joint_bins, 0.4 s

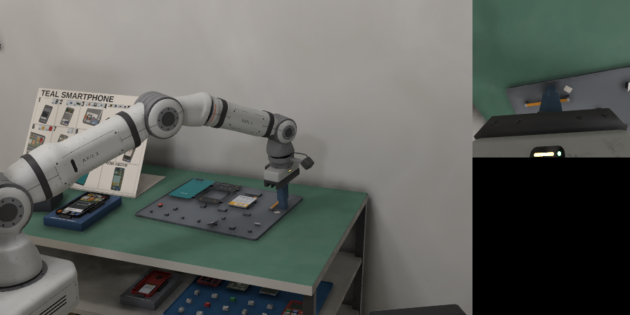R joints 31 66 45 2 64 -111, 714 -387 817, 10 -2 -100, -98 19 -10, 0. Torso joints 432. Base. Camera -952 -996 1539, 87 39 -31, 41 -91 -1

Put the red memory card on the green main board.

129 116 152 128 116 126 9 128 128 128 128
